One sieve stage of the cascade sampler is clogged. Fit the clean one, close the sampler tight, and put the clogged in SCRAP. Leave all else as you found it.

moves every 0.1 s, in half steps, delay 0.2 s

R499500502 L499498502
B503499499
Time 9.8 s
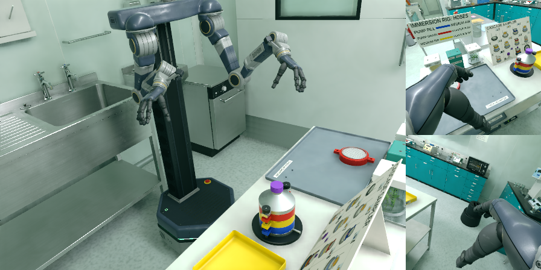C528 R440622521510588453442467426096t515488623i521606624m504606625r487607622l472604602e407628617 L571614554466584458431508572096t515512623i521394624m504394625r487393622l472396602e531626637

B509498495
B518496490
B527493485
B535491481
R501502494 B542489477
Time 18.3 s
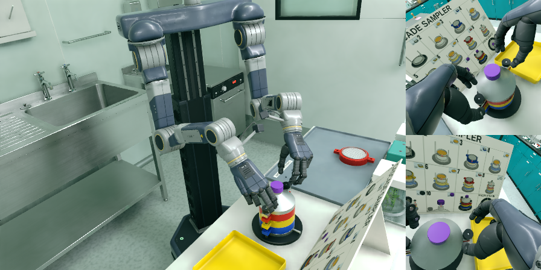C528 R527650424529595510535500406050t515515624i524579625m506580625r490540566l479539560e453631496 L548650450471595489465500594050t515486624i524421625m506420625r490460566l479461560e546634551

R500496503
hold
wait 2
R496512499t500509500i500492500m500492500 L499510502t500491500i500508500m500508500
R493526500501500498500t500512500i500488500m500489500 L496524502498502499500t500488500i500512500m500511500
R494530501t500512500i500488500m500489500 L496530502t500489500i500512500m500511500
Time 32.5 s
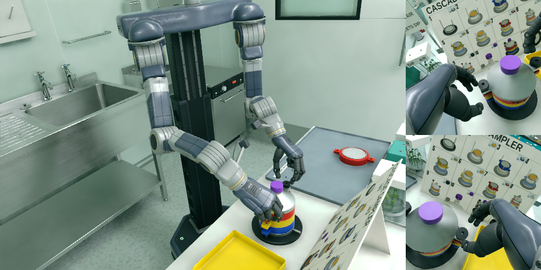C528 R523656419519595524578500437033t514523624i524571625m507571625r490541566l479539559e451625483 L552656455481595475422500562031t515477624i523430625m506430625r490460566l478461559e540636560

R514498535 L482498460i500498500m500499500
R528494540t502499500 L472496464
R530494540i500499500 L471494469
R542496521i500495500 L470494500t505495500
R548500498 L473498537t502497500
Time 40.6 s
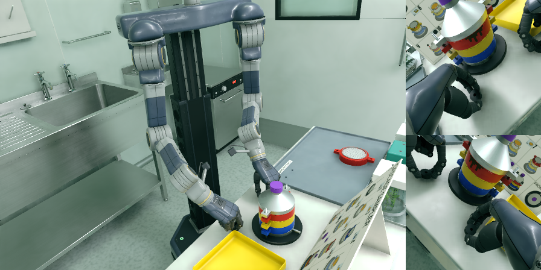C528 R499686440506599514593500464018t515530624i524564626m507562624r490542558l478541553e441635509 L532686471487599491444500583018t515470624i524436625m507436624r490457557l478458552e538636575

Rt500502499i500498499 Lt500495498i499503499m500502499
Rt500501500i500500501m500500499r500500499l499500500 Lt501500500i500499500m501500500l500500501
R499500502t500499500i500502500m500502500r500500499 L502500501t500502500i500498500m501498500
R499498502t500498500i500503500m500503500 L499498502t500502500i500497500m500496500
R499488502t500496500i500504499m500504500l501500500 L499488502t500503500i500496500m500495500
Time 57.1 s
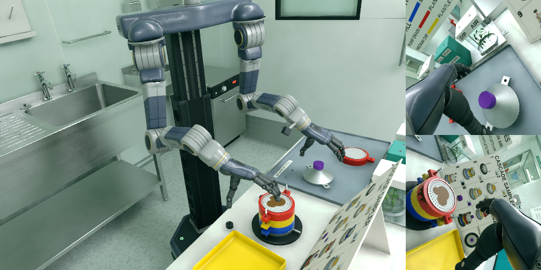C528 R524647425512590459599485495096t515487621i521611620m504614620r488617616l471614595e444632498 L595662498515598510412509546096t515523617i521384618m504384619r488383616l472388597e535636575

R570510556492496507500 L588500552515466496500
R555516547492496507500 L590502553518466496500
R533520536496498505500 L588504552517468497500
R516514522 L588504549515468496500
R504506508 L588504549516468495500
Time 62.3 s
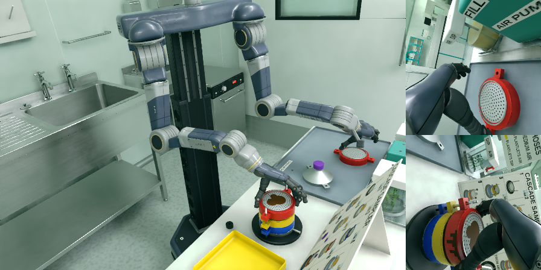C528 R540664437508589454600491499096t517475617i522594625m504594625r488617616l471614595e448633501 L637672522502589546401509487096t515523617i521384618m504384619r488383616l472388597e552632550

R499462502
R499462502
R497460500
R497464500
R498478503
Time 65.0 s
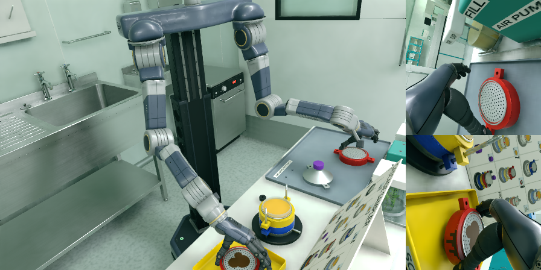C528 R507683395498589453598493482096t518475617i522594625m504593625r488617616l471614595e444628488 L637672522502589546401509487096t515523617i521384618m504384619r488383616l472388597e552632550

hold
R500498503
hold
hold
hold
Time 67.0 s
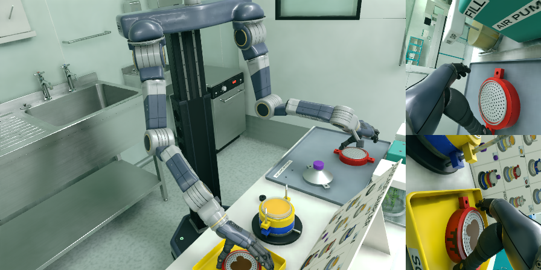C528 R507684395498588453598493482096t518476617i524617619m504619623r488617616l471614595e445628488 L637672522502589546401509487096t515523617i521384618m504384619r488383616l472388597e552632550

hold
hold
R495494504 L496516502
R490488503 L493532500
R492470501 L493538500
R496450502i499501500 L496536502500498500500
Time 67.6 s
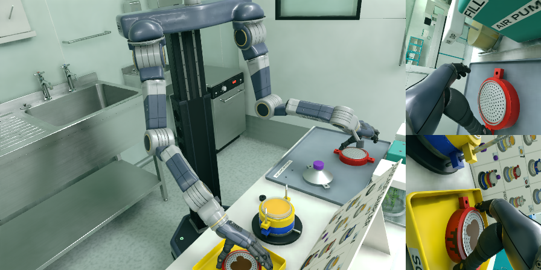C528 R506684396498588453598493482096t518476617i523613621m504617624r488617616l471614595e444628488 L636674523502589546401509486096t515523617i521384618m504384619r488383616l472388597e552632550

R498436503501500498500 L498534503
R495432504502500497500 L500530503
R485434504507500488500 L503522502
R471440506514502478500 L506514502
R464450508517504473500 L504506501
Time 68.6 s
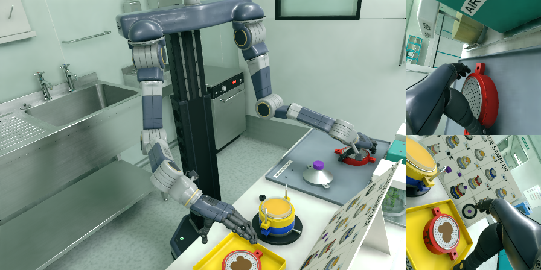C528 R496657399524592468592468477096t518476617i523614621m504617624r488617616l471614595e439629491 L637685522501589546401509486096t515522617i521384618m504384619r488383616l472388597e553632550

hold
hold
hold
Li500509505m500510506
Li500522507m500519505
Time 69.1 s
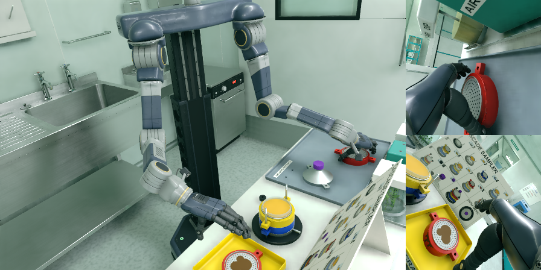C528 R495655399528591471590465475096t518476617i523614621m504617624r488617616l471614595e438629491 L637685522501589546401509486096t515522617i521384618m504384619r488383616l472388597e553632550

Li500523506m500522503
Li500521503m500522501
Li500523501m500519500
Li500523500m500520499
Li500523500m501522497
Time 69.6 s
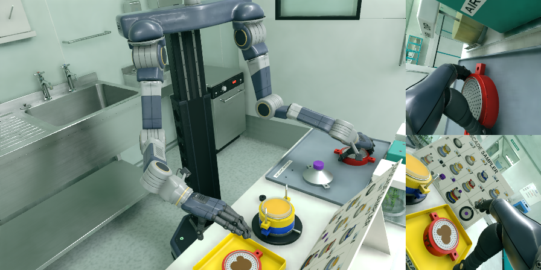C528 R495655399528591471590465475096t518476617i523614621m504617624r488617616l471614595e438629491 L637685522501589546401509486096t516523617i521404625m504404625r488383616l472388596e553632550

Li499523500m501520498
Lt497498501
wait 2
R482484504509500487500 L499492502
R467470508516502475500 L497480500500502500500
R464464508516502472500 L494456498500508500500
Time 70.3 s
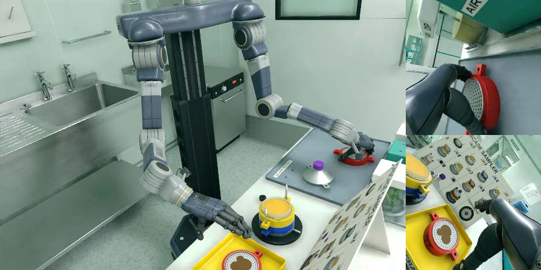C528 R494654400531591473589462474096t518476617i523614621m504617624r488617616l471614595e438629491 L637684523501589546401508486096t518524617i522406625m504407625r488383616l472387596e553632550

R468468509515502473500 L488434493500516500500
R478480506509502484500 L484414488500522500500
L479402485501528498500
L468404476500532500500
L454414464500534500500
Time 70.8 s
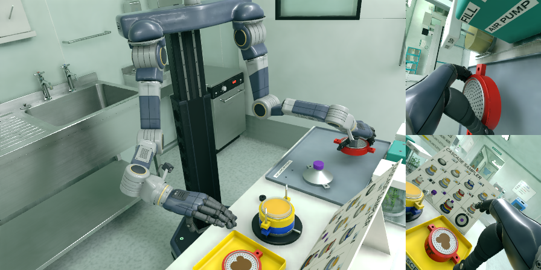C528 R488648401547587482581450468096t518476617i523614621m504617624r488617616l471614595e436629491 L633663519511589545401509506096t519524617i522406625m504407625r488383616l472387596e548634554

L441434452500534500500
L428456442502536501500
L421474435502534501500
L418488432500530500500
L418496432500530500500
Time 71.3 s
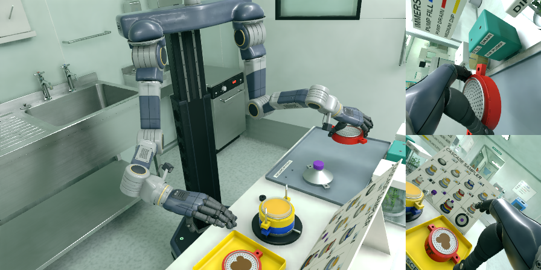C528 R488648401546587482581450469096t518476617i523614621m504617624r488617616l471614595e436629491 L617650505523589540407509535096t519524617i522406625m504407625r488383616l472387596e544635557

L418498432499530502500
L419498431499530502500
L419496431500530500500
L418496432500530500500
L418498432499530502500
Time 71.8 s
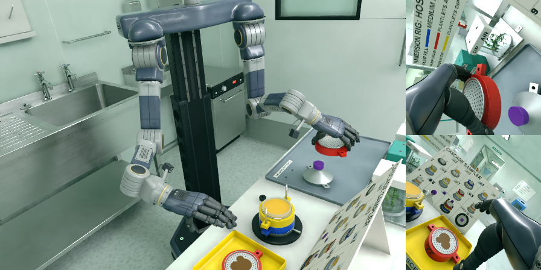C528 R488648401546587482581450469096t518476617i523614621m504617624r488617616l471614595e436629491 L593649483535588531423509563096t519524617i522407625m504407625r488383616l472387596e542635557

L420498434499530502500
L420496434500530500500
L420496434500530500500
L418496432499530502500
L420498434499530502500
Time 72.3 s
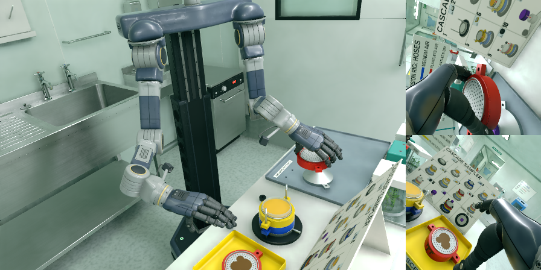C528 R488648401546587482581450469096t518476617i523614621m504617624r488617616l471614595e436629491 L571649464542588520444509582096t519524617i522407625m504407625r488383616l472387596e542633550

L420498434499530502500
L420498434499530502500
L421500435500532500500
L423508436500530500500
L428514440499528502500
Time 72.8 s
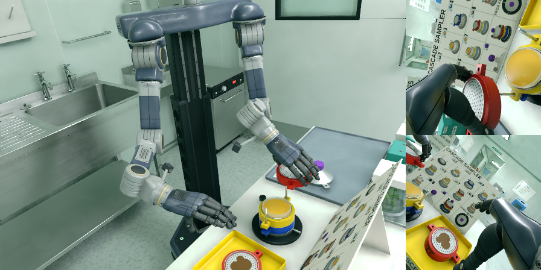C528 R488648401546587482581450469096t518476617i523614621m504617624r488617616l471614595e436629491 L551649446546588508467508594096t519524617i522407625m504407625r488383616l472387596e541629538

L443514453499524502500
L461510469499516502500
L481504486499508502500
hold
hold
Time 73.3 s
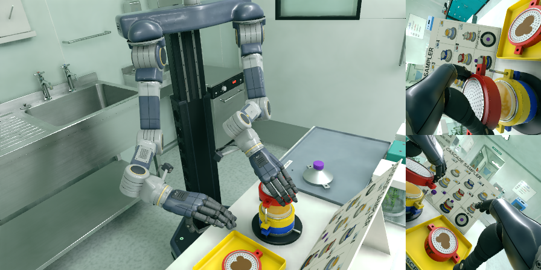C528 R488648401547587482581450469096t518476617i523614621m504617624r488617616l471614595e436629491 L537653434546589500484508598096t519524617i522407625m504407625r488383616l472387596e538626531

hold
hold
hold
L502498504
hold
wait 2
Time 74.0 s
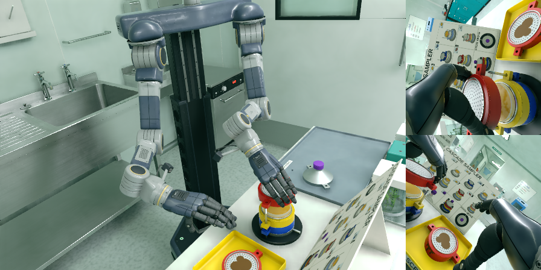C528 R488648401547587482581450469096t518476617i523614621m504617624r488617616l471614595e436629491 L538653434546589500484508598096t519524617i522407625m504407625r488383616l472387596e538626532

L502504504500506500500
L502512504498510499500
L500512503498508499500
L500508503
L500510503
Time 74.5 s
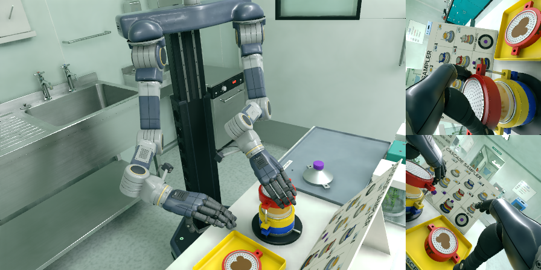C528 R488648401546587482581450469096t518476617i523614621m504617624r488617616l471614595e436629491 L538655434546589497490509599096t519524617i522407625m504407625r488383616l472387596e539627534

L500512503
L500508503
hold
hold
hold
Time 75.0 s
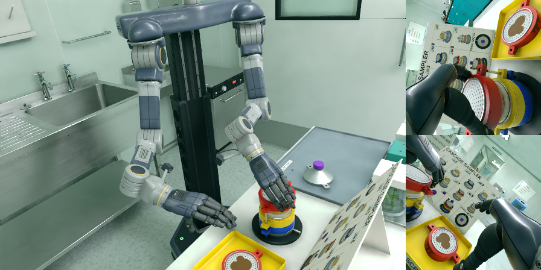C528 R488648401547587482581450469096t518476617i523614621m504617624r488617616l471614595e436629491 L538657434546589497490509599096t519524617i522407625m504407625r488383616l472387596e539628534

L500506503
L500516503
L500522503
L500520503
L500520503
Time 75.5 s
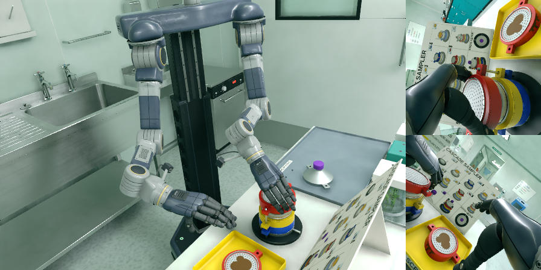C528 R488648401547587482581450469096t518476617i523614621m504617624r488617616l471614595e436629491 L538661434546589497490509599096t519524617i522407625m504407625r488383616l472387596e539628535

L503522502
L502518501
L500516503
hold
hold
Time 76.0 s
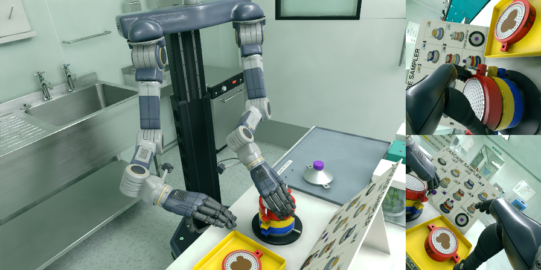C528 R488648401547587482581450469096t518476617i523614621m504617624r488617616l471614595e436629491 L538666434546589497490509599096t518525617i522407625m503407626r488383616l472387596e539628536

hold
Lt500499500i500498501m500493500l500499500
Li501487498m500479498
L502500501i501482495m500477496
Li501480493m500478495
L503500500i501491497m500491499
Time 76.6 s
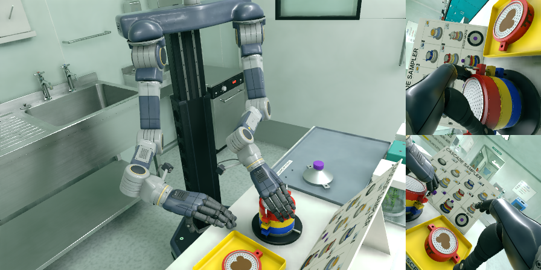C528 R488648401547587481581450469096t518476617i523614621m504617624r488617616l471614595e436629491 L537667434546589497489509599096t519524617i523394623m503389624r488383616l472387596e539628536

Li500497499m500500501
Li500501501m500505502
Li500501501
Lm500502501
hold
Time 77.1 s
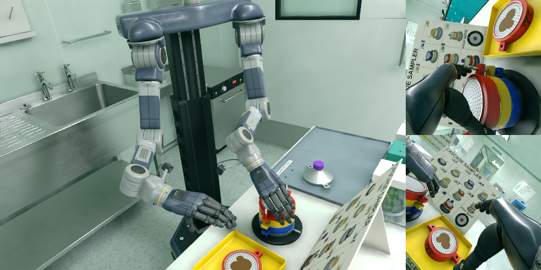C528 R488648401547587482581450469096t518476617i523614621m504617624r488617616l471614595e436629491 L537667434546589497490509599096t519524617i523384620m503383624r488383616l472387596e539628535

hold
L502494504t497498501i498498497m501500495l500499500
L501486508t496498501
L502464507t495498501
L504442505m500499499
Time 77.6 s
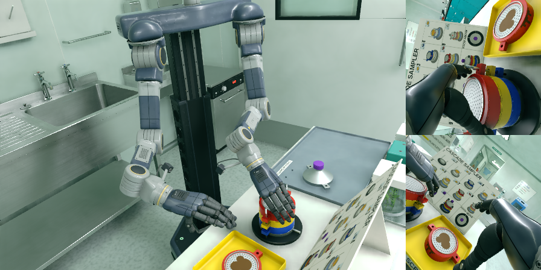C528 R488648401546587482581450469096t518476617i523614621m504617624r488617616l471614595e436629491 L538665435546589497490509599096t516522618i521385619m504384620r488383616l472387596e539629536

L507430510499496502500t499500500
L518432523498492503500t501500500
L541454545497482508500
L564480569495470511500
L574496582495464511500
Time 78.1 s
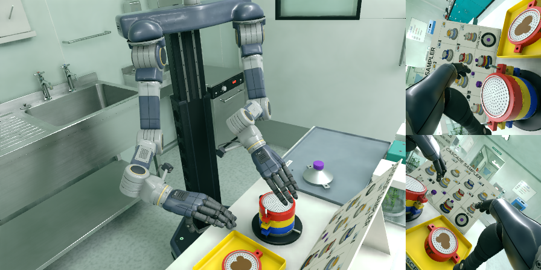C528 R488648401547587482581450469096t518476617i523614621m504617624r488617616l471614595e436629491 L544650442543590499479511597096t515522618i521384618m504384619r488383616l472388596e540629538

L576500583493464510500
L574508582492464511500
L572516580493464512500
L572524580495464511500
L571532579493464510500
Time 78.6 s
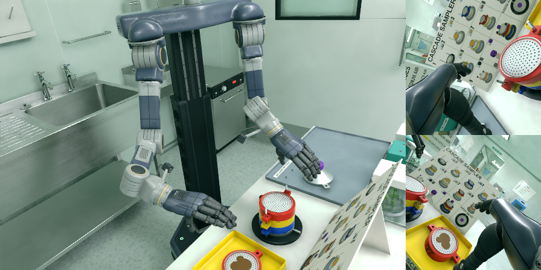C528 R488648401547587482581450469096t518476617i523614621m504617624r488617616l471614595e436629491 L562651462532595504450513585096t515522618i521384618m504384619r488383616l472388596e541635555

L568536580493464510500
L568536580495466511500
L569538578495466511500
L566536576493466510500
L556532566493470510500
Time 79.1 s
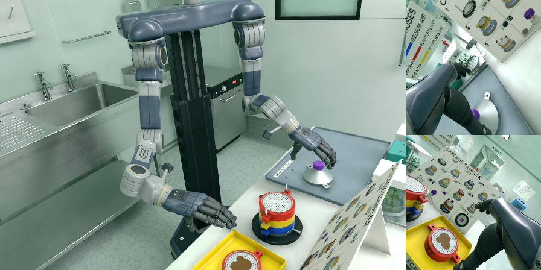C528 R488648401547587482581450469096t518476617i523614621m504617624r488617616l471614595e436629491 L582662486519598507421511560096t515522618i521384618m504384619r488383616l472388596e537636572

L544524552495476506500
L525512531498488503500
hold
hold
hold
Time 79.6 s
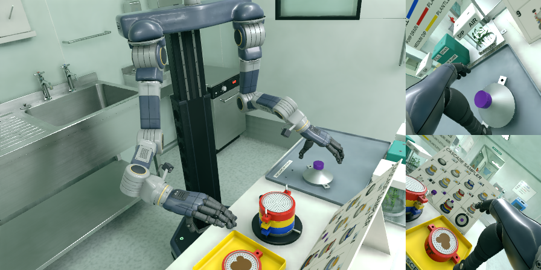C528 R488648401546587482581450469096t518476617i523614621m504617624r488617616l471614595e436629491 L590667495513599506413509549096t515522618i521384618m504384619r488383616l472388596e534636577

hold
hold
L500500500
hold
L499500502
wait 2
L502518501
L502536501
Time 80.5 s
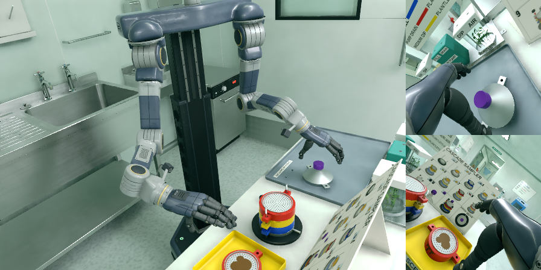C528 R488648401546587482581450469096t518476617i523614621m504617624r488617616l471614595e436629491 L589667494514599506413509549096t515522618i521384618m504384619r488383616l472388596e534636577

L503546502
L503546502
L502542501
L500538500
L499536502
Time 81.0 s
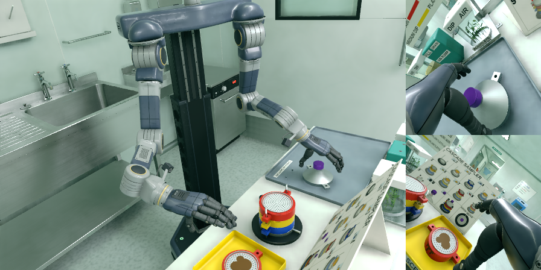C528 R488648401546587482581450469096t518476617i523614621m504617624r488617616l471614595e436629491 L590678494513599507413509549096t515522618i521384618m504384619r488383616l472388596e534635578

L500532503
L504524501
L507516498
hold
Lt501499500
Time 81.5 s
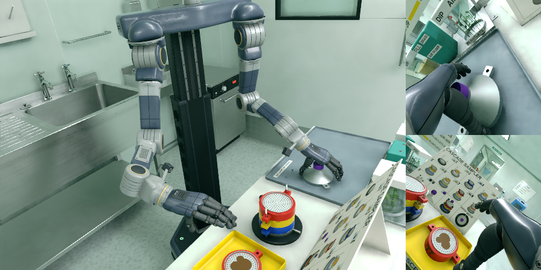C528 R488648401546587481581450469096t518476617i523614621m504617624r488617616l471614595e436629491 L591686494513599506413509549096t514523617i521384618m504384619r488383616l472388596e534636578

hold
L502502501
Lt502499500
Li500509505m500510506
Li500521507m500519505
Li500522506m500522503
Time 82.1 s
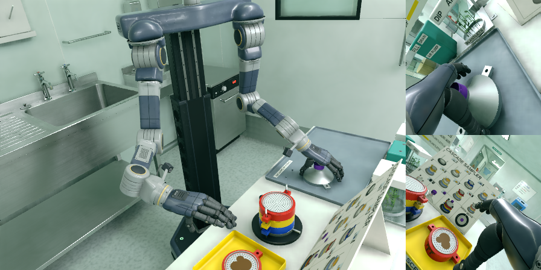C528 R488648401547587482581450469096t518476617i523614621m504617624r488617616l471614595e436629491 L591686494513599507413508549096t514523617i521387619m504386621r488383616l472388596e534636578

Lt501499501i500522503m500522501
Li500523501m500518501
Li500523501m500519500
Li500523500m499521498
Li499523500
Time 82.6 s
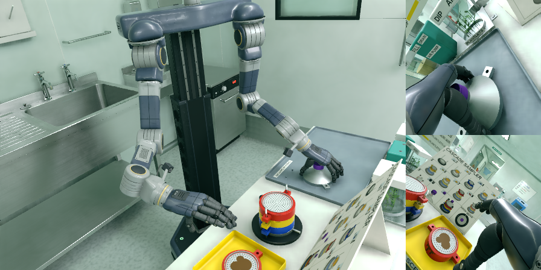C528 R488648401546587482581450469096t518476617i523614621m504617624r488617616l471614595e437629491 L591686493513599507413508549096t515525617i522406625m504407625r488383616l472388596e534636578

Lt498496501
Li499521499
Lt496495501m501518497
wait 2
L500488503
L497472500500502500500
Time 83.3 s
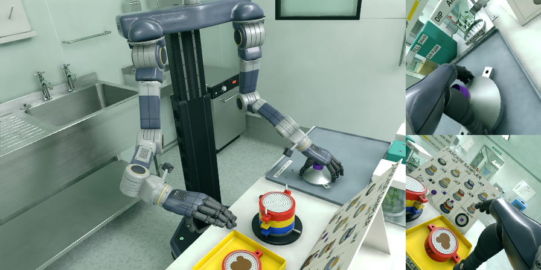C528 R488648401546587482581450469096t518476617i523614621m504617624r488617616l471614595e437629491 L591686493513599506413508549096t517525617i521407625m503409626r488383616l472388596e534636578

L488454489498506499500
L478440476498512499500
L464430461500520500500
L454428451500526500500
L450426446500528500500
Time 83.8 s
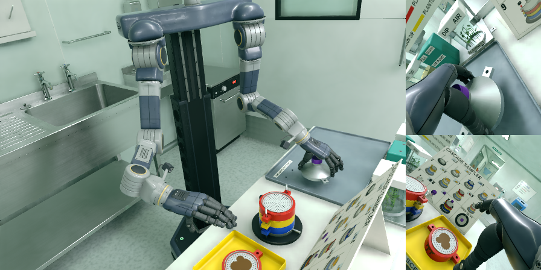C528 R488648401546587481581450469096t518476617i523614621m504617624r488617616l471614595e436629491 L586673488514599505418509557096t518525617i521407625m503409626r488383616l472388596e535636576

L449426445500526500500
L447428444500526500500
L445434443500528500500
L442448437500530500500
L436464431500528500500
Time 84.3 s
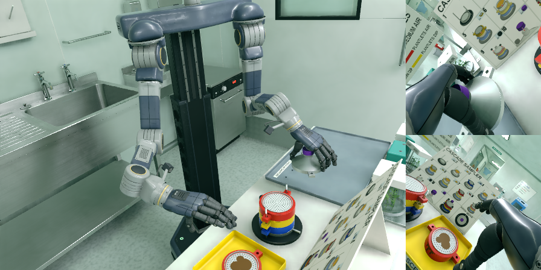C528 R488648401546587482581450469096t518476617i523614621m504617624r488617616l471614595e436629491 L572654472515599501436509576096t518525617i521407625m503409626r488383616l472388596e539636564

L432482428500528500500
L432494428499528502500
L430500426499526502500
L430500426499526502500
L433502429500526500500
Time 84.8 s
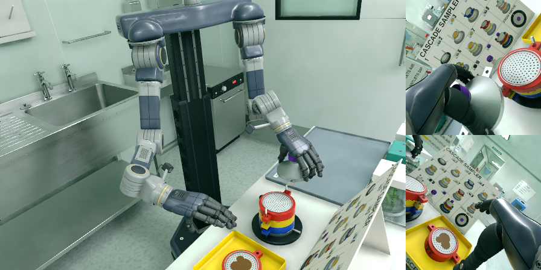C528 R488648401546587482581450469096t518476617i523614621m504617624r488617616l471614595e436629491 L552650449515599497460509591096t518525617i521407625m503409626r488383616l472388596e542633548

L438506432500526500500
L450506446499520502500
L466506465497514500500
L483502485
hold
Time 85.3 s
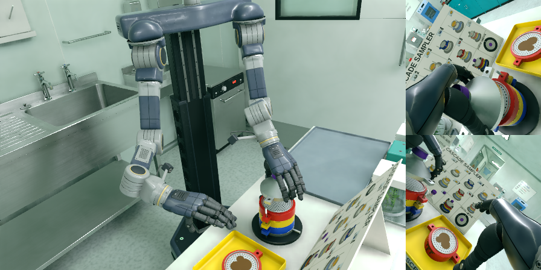C528 R488648401546587482581450468096t518476617i523614621m504617624r488617616l471614595e436629491 L538652434515599495478508597096t518525617i521407625m503409626r488383616l472388596e541628536

L503498502499500502500
hold
hold
L500498503
hold
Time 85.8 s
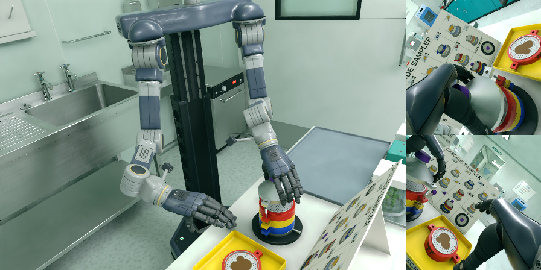C528 R488648401547587482581450469096t518476617i523614621m504617624r488617616l471614595e436629491 L538652434514599494478509597096t518525617i521407625m503409626r488383616l472388596e541628536

hold
L501498506
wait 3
L501504498500504500500
L501512498502508501500
L502512501
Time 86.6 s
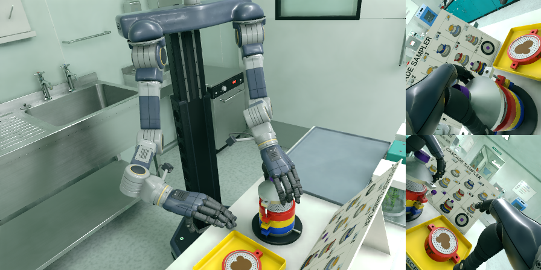C528 R488648401547587482581450469096t518476617i523614621m504617624r488617616l471614595e436629491 L538652434514599494479509597096t518525617i521407625m503409626r488383616l472388596e541628536

L502508501
L500508503
L500510503
L500508503
hold
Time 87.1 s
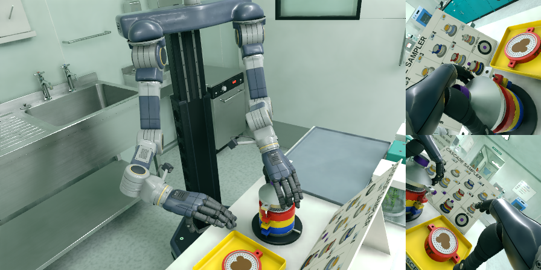C528 R488648401547587482581450469096t518476617i523614621m504617624r488617616l471614595e436629491 L538656434513599495481508598096t518525617i521407625m503409626r488383616l472388596e542629537

hold
hold
L500508503
L500518503
L500520503
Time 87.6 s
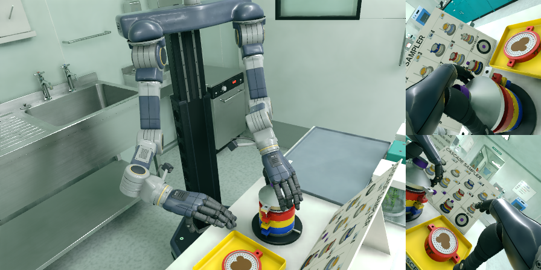C528 R488648401547587482581450469096t518476617i523614621m504617624r488617616l471614595e436629491 L538657434513599495481508598096t518525617i521407625m503409626r488383616l472388596e542629537

L500516503
L500510503
hold
hold
Lt500499500i500499501m500493500l500499500
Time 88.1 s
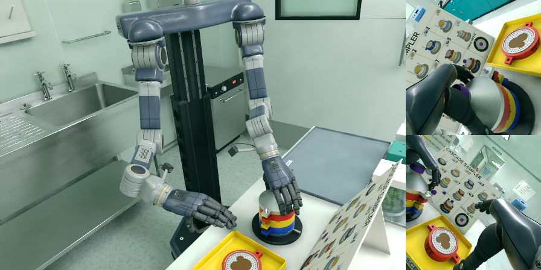C528 R488648401547587482581450469096t518476617i523614621m504617624r488617616l471614595e436629491 L538661434513599495481508598096t519525617i521407625m503409626r488383616l472387596e542629538

Li501487498m500479498
Li501483496m500477497
L502498501i501481494m500478495
Li500491497m499490499
Li500496499m499499501
Li500500501m500504502
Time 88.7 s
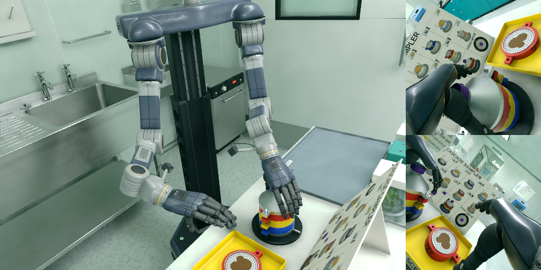C528 R488648401547587482581450469096t518476617i523614621m504617624r488617616l471614595e436629491 L538661434513599495481508598096t519525616i522385620m502380622r488383616l472387596e542629538

hold
Lm500502501
hold
hold
R507488528505498504500 L501494506
R514476555511498508500 L500484510
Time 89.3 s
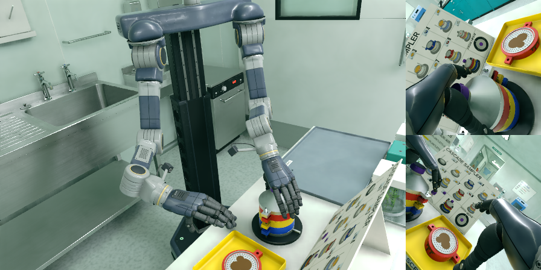C528 R488648401547587482581450469096t518476617i523614621m504617624r488617616l471614595e436629491 L538661434513599495481508598096t519525617i522387621m502384624r488383616l472387596e542629538

R518466577515498513500 L501460508
R521458590518496516500 L501440506m501500500
R522456595520496517500e497508520 L500430503
R521460593520496517500 L499428502m501499499
R518466577518496513500 L499426502m501499499
